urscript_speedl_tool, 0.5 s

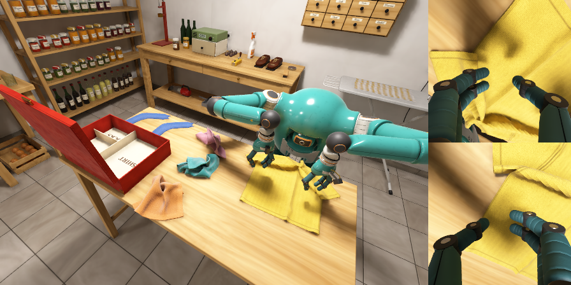R 230 629 635, 1 100 1, 99 -1 16, 30, tips 0 -24 146, 12 23 146, -12 23 146. L 437 637 525, 0 100 1, -98 1 -21, 35, tips 0 28 146, 12 -24 147, -12 -24 147. Base. Camera 714, 3 63 78, 100 -5 0

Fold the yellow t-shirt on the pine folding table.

speedl(in_tool([-0.084, -0.049, 0.015, -0.01, -0.01, 0.46]), a=5) # right
rq_move(195) # right
set_thumb([0.000, 0.000, 0.000]) # right
set_index([0.000, 0.000, 0.000]) # right
set_middle([0.000, 0.000, 0.000]) # right
speedl(in_tool([0.096, 0.036, 0.009, -0.01, 0.01, 0.53]), a=5) # left
rq_move(197) # left
set_thumb([0.000, -0.007, -0.001]) # left
set_index([0.000, -0.002, 0.000]) # left
set_middle([0.000, -0.001, -0.001]) # left
set_base([0.000, 0.000, 0.000])
